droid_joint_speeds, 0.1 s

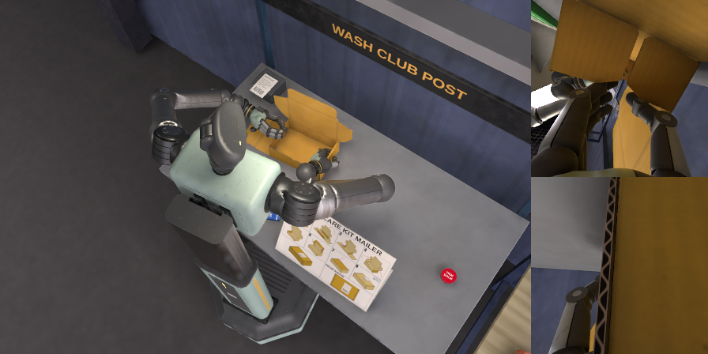R joints 54 34 -125 112 68 -79 -39, 488 -147 45, 75 -11 -66, 5 99 -11, 17, tips 0 -10 145, 23 19 143, 0 24 148, -23 14 148. L joints 53 46 -93 76 -18 54 -37, 494 92 89, -7 -97 -23, 95 0 -30, 19, tips 0 19 147, 23 -11 150, 0 -18 147, -23 -18 146. Torso joints 817. Base. Camera -398 -545 1864, 34 30 -89, 48 -87 -11

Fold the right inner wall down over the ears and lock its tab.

[-0.14, 0.15, 0.25, 0.09, -0.21, 0.12, 0.05, 0.84, 0.000, -0.015, 0.002, 0.000, 0.014, 0.003, 0.000, 0.012, 0.000, 0.000, 0.014, 0.002, 0.00, 0.00, 0.00, 0.01, 0.00, -0.01, 0.00, 0.82, 0.000, 0.000, 0.000, 0.000, 0.000, 0.000, 0.000, 0.000, 0.000, 0.000, 0.000, 0.000, 0.001, 0.000, 0.000, 0.00]
